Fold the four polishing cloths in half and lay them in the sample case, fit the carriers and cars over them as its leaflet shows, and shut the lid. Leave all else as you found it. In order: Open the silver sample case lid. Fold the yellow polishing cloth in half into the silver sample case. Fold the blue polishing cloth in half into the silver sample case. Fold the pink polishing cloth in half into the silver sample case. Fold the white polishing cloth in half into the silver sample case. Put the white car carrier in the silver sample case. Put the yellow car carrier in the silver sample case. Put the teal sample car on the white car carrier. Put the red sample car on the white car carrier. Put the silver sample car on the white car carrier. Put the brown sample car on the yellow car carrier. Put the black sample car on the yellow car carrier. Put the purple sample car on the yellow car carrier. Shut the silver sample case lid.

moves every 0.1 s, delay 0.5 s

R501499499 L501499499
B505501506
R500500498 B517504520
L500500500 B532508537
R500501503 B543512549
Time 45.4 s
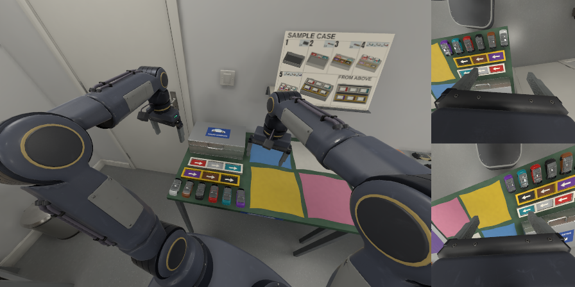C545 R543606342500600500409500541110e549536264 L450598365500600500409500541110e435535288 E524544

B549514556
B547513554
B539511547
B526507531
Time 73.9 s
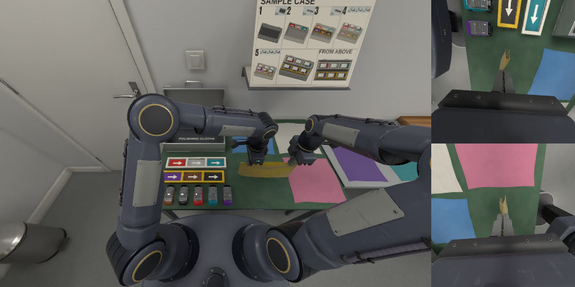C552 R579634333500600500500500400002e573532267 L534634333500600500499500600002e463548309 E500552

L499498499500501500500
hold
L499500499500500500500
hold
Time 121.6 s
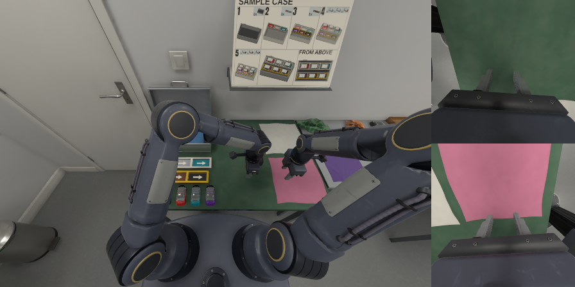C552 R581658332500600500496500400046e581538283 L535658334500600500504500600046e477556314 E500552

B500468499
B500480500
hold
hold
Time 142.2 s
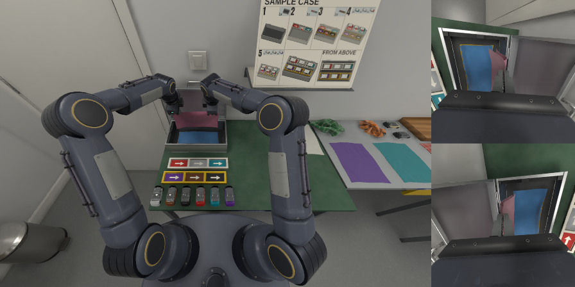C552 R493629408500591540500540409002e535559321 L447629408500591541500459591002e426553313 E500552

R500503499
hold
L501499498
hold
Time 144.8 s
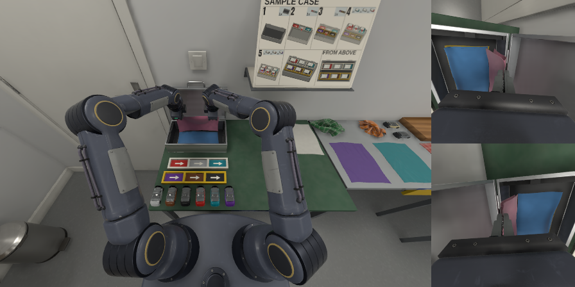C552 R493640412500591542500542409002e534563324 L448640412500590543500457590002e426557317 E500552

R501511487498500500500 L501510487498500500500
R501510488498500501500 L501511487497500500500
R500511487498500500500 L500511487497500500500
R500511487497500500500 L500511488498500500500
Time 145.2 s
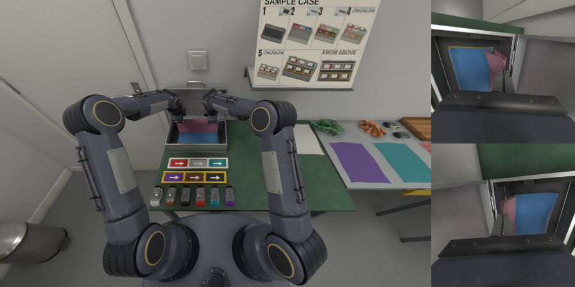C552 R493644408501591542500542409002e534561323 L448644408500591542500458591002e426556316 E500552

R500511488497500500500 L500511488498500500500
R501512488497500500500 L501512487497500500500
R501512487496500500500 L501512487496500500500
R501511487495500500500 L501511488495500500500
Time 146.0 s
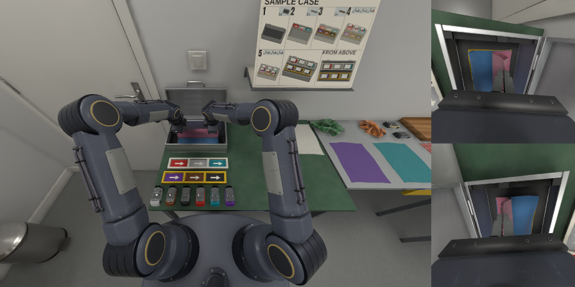C552 R493655398501594535500535406002e534561323 L448655398500593536500464593002e425556316 E500552

R500511485495500500500 L501511486494500500500
R501510486494500500500 L500511486494500500500
R501510488494500501500 L500510488494500500500
R500509490495500501500 L501508490495500500500
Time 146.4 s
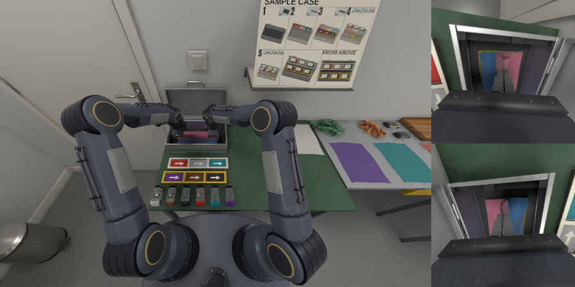C552 R493660393501596528500528404002e534563324 L448660393500596528500472596002e425557317 E500552

R501507492495500500500 L501506492496500500500
R501504494 L500504494497500500500
R500502496498500500500 L500503496498500500500
hold
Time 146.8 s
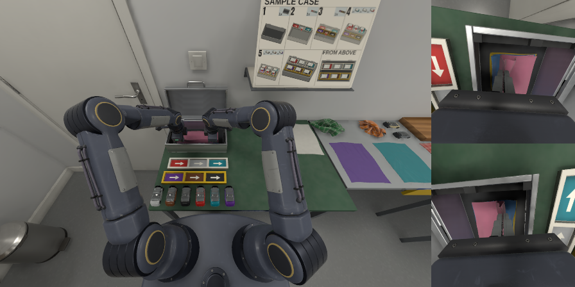C552 R493665387501598520500520402002e535565326 L448665387500598520500480598002e424559319 E500552

hold
hold
R501500498499500500510 L501499499498500500510
R500500498497500500500 L501499498496500501500
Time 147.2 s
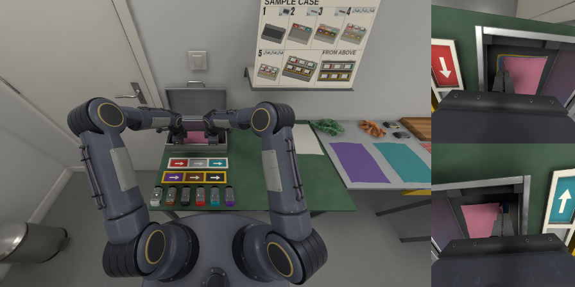C552 R493668384500599514500514401002e535566327 L448668384500599514500486599002e424560320 E500552

R500500498495500500500 L500499497495500501500
R501500497494500500500 L500500497494500500500
R501500497495500501500 L500500497495500500500
R500499498497500501500 L500500497497500500500
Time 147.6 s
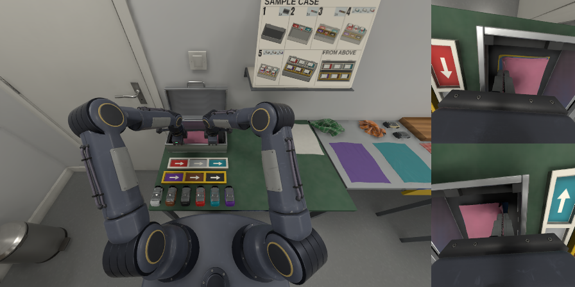C552 R493669384500599513500513401002e535567327 L448668384500599513500487599002e424561320 E500552

R500499498498500500500 L501499498498500500500
hold
hold
R501499499 L501498499
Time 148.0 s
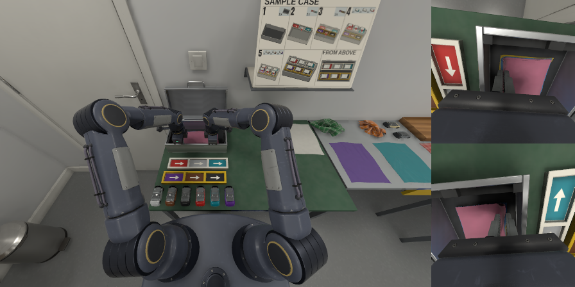C552 R493669383500600505500505400012e536569329 L448669383500600505500495600006e424563322 E500552

R501495499 L501495499
R501490499 L500490499
R500482498 L500482498
R500477498501500500506 L501476498501500500506
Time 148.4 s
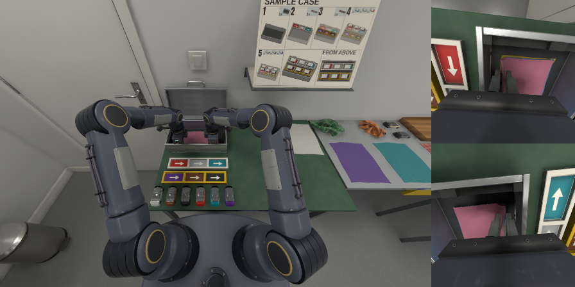C552 R493669383500600503500503400012e536570329 L448669383500600503500497600012e424564322 E500552

R500472498 L501472498
R501472499502500500509 L500472499502500500509
R501473500502500500500 L500474500
R500477499502500500500 L501478499502500500508
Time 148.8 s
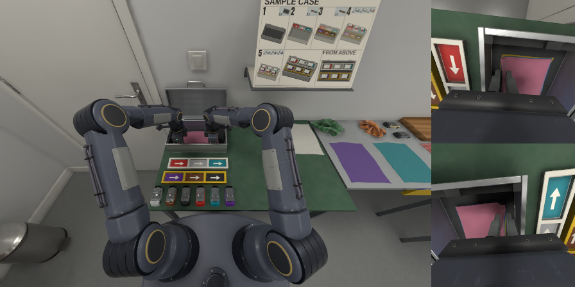C552 R493665383500600503500503400012e537568328 L448665383500600503500497600012e424561320 E500552

R500483499 L501483499
R501490499 L501489499
hold
hold
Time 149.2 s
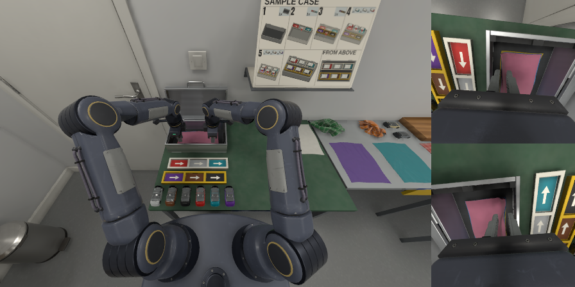C552 R493653383500600506500506400021e538562324 L448653383500600506500494600021e423556315 E500552

L500499499
hold
hold
R500499499
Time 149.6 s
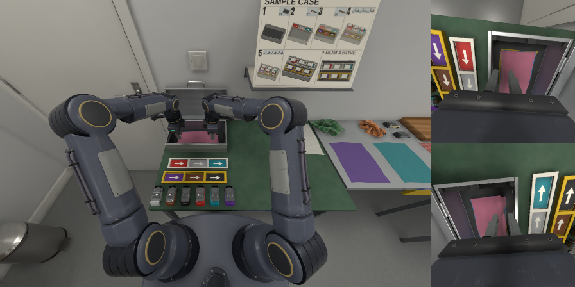C552 R493648383500600507500507400021e539560322 L448648383500600507500493600022e423554313 E500552

R502498496501500500504 L502498496501500501503
R504496491502499500500 L504496491502499500500
R509493485503499500509 L509494483503499500509
R514492479504499500500 L514494477504498500500
R522495477505498500504 L521495474505498500503
R529499478505497500500 L527499475505498500500
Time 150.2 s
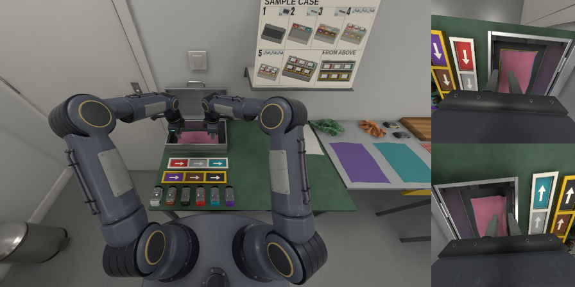C552 R493648382500600507500507400021e539559322 L448648382500600507500493600022e424553313 E500552

R534503480504497500504 L533502477505497500504
R538505483504497500500 L538504479504497500500
R539505487504497501503 L539505482504497501503
R538505491504497501500 L538507485504497501500
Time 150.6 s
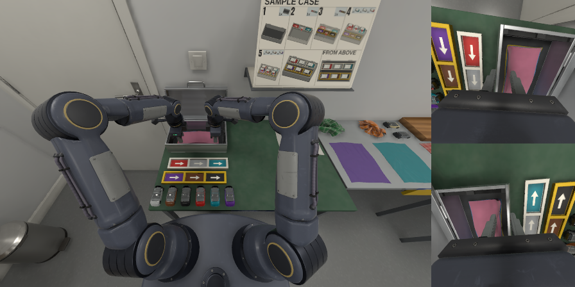C552 R499646375500599513502513401034e545551315 L454646374499599513498487599034e425547306 E500552

R538507494503497500500 L539507487503497500500
R537509495502497500500 L538509489503497500500
R535509497502497500503 L536510492503497500503
R531509498502497500500 L532509494502497500500
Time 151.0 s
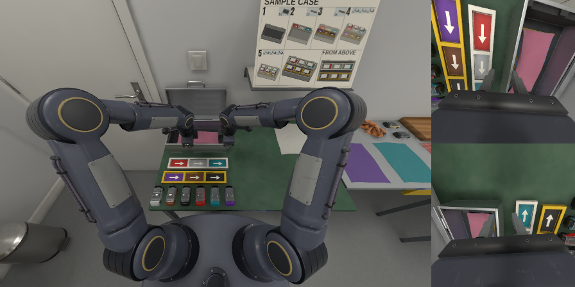C552 R515648368498598520507520402041e556544307 L469648365498598520493480598041e433543303 E500552

R524508498502498500500 L525507495501498500500
R516505499 L517505497501499500500
R508502499 L508503498
R503500499
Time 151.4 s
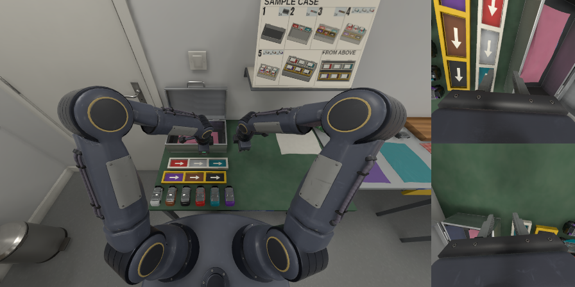C552 R531652366497597524511524404044e565543302 L486652361497597524489475596044e445543306 E500552

L500499499
hold
R499499499500499500500
hold
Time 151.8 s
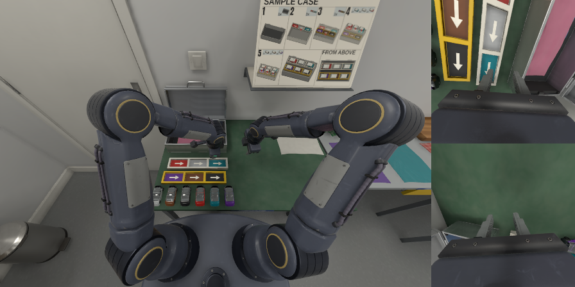C552 R539654366496597526513526404044e568543301 L494655360496597526487474596044e452545307 E500552

hold
hold
hold
R499500499 L498500499
R498500499
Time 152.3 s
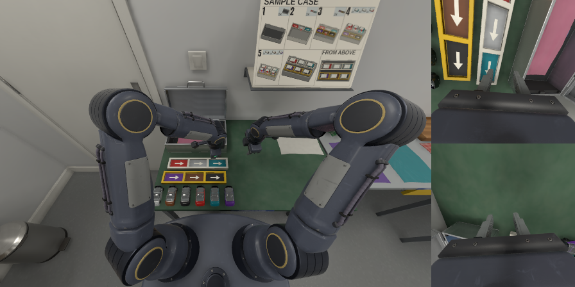C552 R539654366496597525514526404044e569543301 L494655360496597526487474596044e452545307 E500552

hold
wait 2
B500498499
B501490497
B502480495
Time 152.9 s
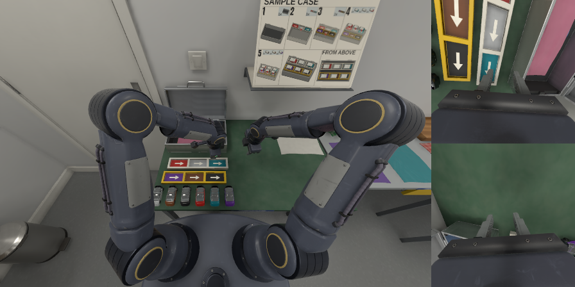C552 R539654366496597525514526404044e569543301 L494655359496597526487474596044e452545307 E500552

B503469492
B503460488
B504452486
R501499499 B504444484
B504440482
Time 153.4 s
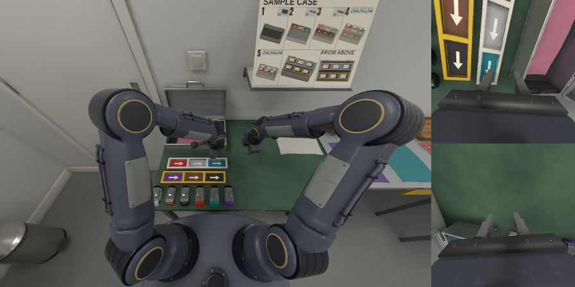C552 R539654366496597525514526404044e571543302 L494655360496597526487474596044e455545308 E500552

B505436481
B505435481
B505433481
B505435481
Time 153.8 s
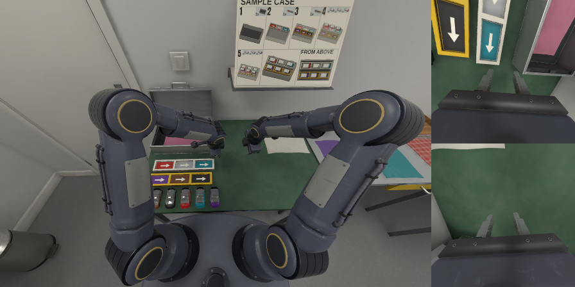C552 R539654366496597525514526404044e572543301 L494655360496597526487474596044e456544308 E500552

B505439482
B504444484
B503452486
B503460488
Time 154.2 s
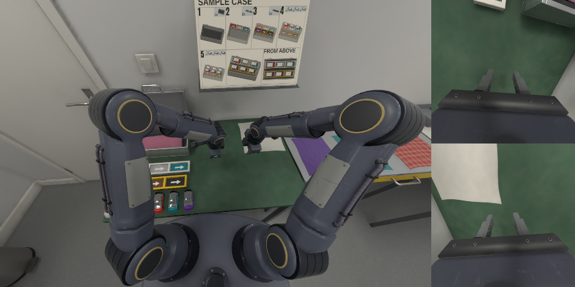C552 R539654366496597525514526404044e573543301 L494655359496597526487474596044e457544308 E500552

B503468491
B502478494
B501489497
hold
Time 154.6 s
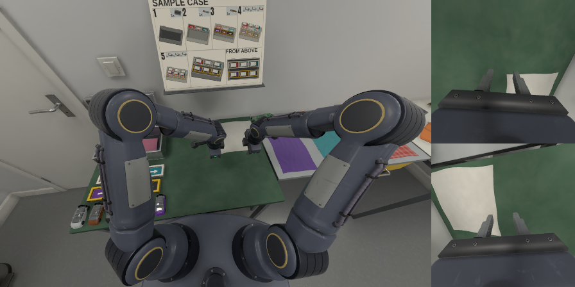C552 R538655366496597525514526404044e570543301 L493655359496597526487474596044e454544307 E500552

hold
hold
hold
hold
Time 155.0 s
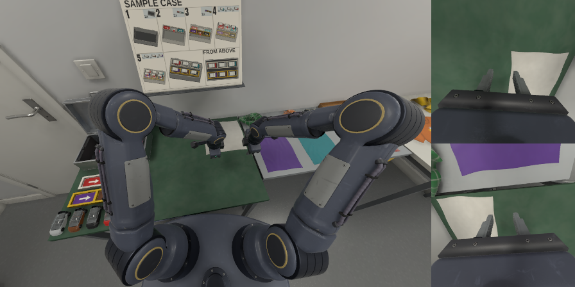C552 R538655366496597525514526404044e568543301 L493655359496597526487474596044e451544307 E500552

hold
R499500500 L499500500
R499501504 L499501504
R498503509 L498503509
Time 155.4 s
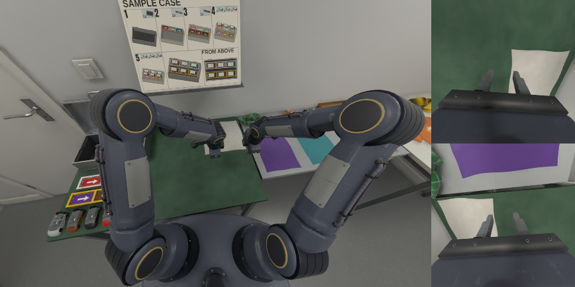C552 R539654366496597525514526404044e569543301 L494655360496597526487474596044e452545307 E500552

R497507516 L496507516
R496510522 L495510522
R495511527 L495511527
R494511530 L495511529
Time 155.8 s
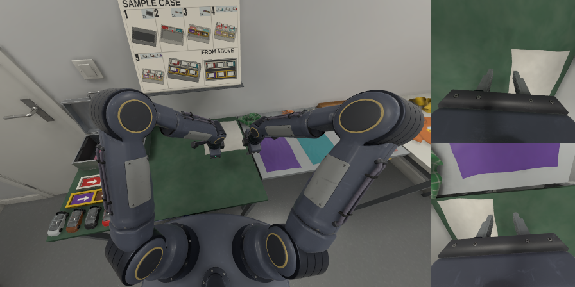C552 R538655367496597525514526404044e568544302 L494655360496597526487474596044e452545308 E500552

R494511530 L494511529500499499500
R494511529500499500500 L494511528
R495511530499499499500 L494511529499499500500
R495512530498500499500 L495511530497499500500
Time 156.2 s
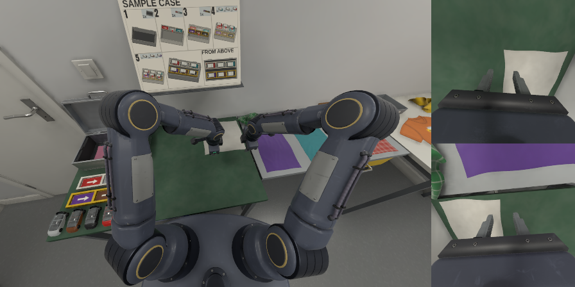C552 R537659376496597525514525404044e567549310 L492659370496597525487474596044e452550314 E500552

R494512530495500499500 L495511530495500499500
R494511530493499499500 L494511529493500498500
R494510528492499499500 L494511527492499498500
R495509524491500499500 L496509523492499499500
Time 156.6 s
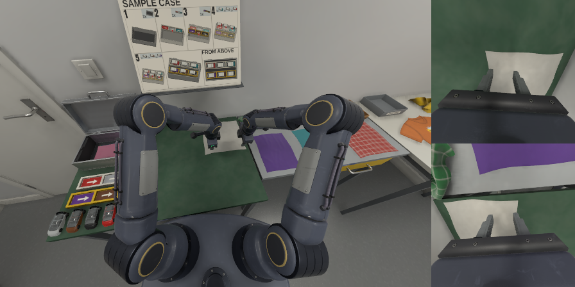C552 R535664390496597524515524404044e564559320 L490664383496597524486476596044e452558322 E500552

R496506518491500498500 L497506517491500499500
R497505513492500498500 L497505512492500498500
R498502508495500499500 L498503507494500498500
R499501504497500500500 L499501504496500499500
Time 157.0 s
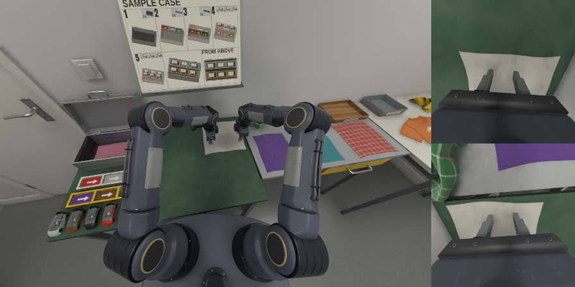C552 R532670403498599514516514402044e560574331 L487670396498599514484486598044e450572331 E500552

hold
hold
R500499499
hold
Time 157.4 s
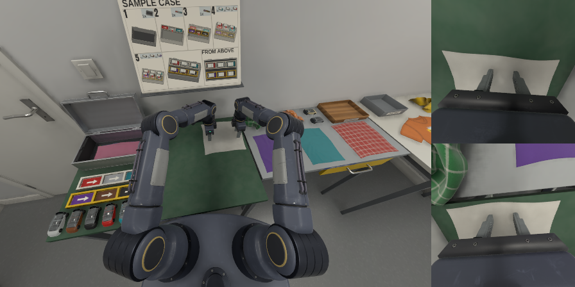C553 R531672409500600501516501401044e553588337 L486672402500600501484499599044e452585336 E500552

hold
hold
hold
R501499498 L501500499
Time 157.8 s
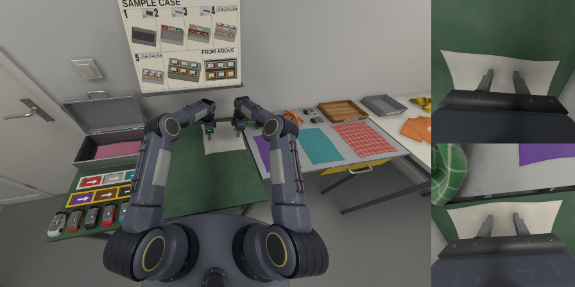C552 R531672410500600500516500401044e552589338 L486672403500600500484500599044e452586337 E500552

hold
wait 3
R500500499 L499500499
R500502499 L500501499
R500503499 L500503499
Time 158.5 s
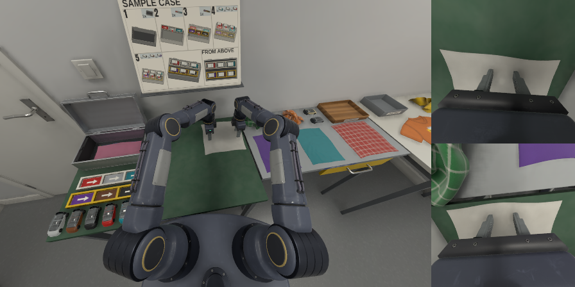C552 R531673410500600500516500401044e552589338 L487673403500600500484500599044e453587337 E500552

R500503499 L500503499
R500502499 L499502499
R500503499500500500495 L499502499500500500495
L499503499
L499504499
hold
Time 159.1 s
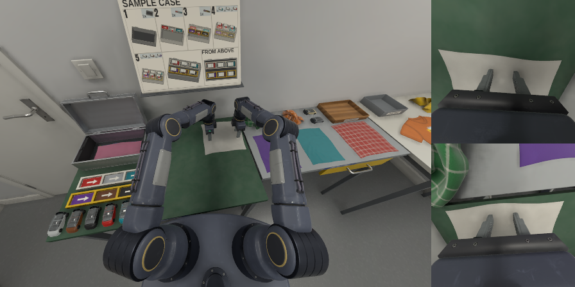C552 R531674410500600500516500401044e552590338 L487674403500600500484500599044e453587337 E500552

L499503499
hold
R500503498500500499494 L499503499500500500494
hold
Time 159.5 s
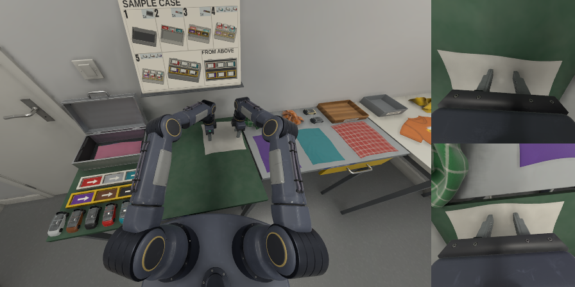C552 R531674410500600500516500401040e552591338 L487674403500600500484500599041e453588338 E500552

R499502498500500500494 L499503498500500501494
L499502498
R500503499500500500494 L500502498500500500493
hold
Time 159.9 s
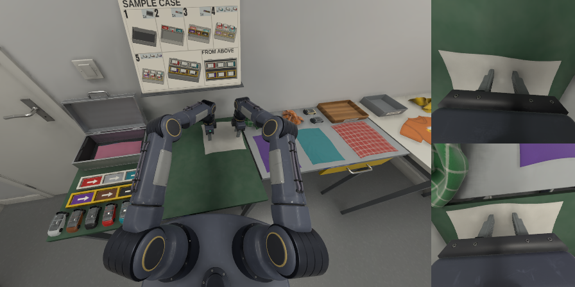C552 R531674410500600500516500401035e552590338 L487674403500600500484500599035e453588338 E500552

R500502498500499500497
L499503499
R500503499500500500496 L499503499500500500494
hold
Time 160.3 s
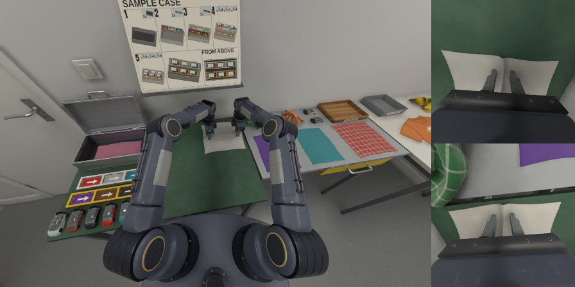C552 R531674410500600500516500401024e552590338 L487674403500600500484500599023e453588337 E500552

R500503499500500500493 L499502499500500500494
hold
R500502498 L500503499500500500497
hold
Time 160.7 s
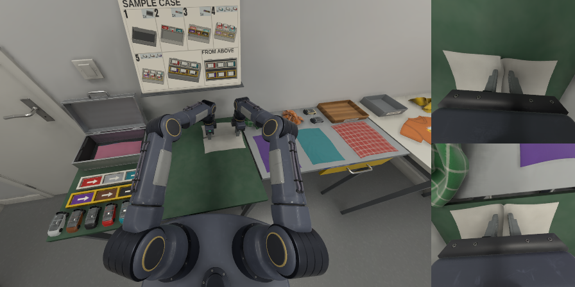C552 R531674410500600500516500401018e552590338 L487674403500600500484500599018e453588337 E500552

R500503499500500500496 L500503499500500500497
hold
R499503498500500500495 L499502499500500500495
hold
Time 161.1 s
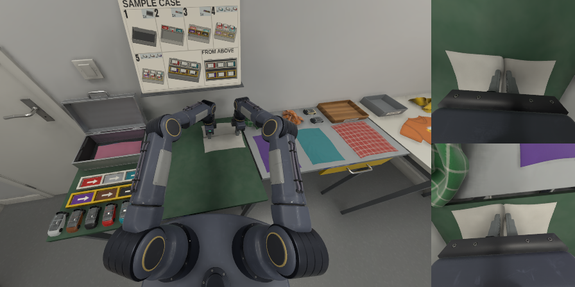C552 R531674410500600500516500401012e552590338 L487674403500600500484500599009e453588337 E500552

L500503499
R500502499
hold
R500503499
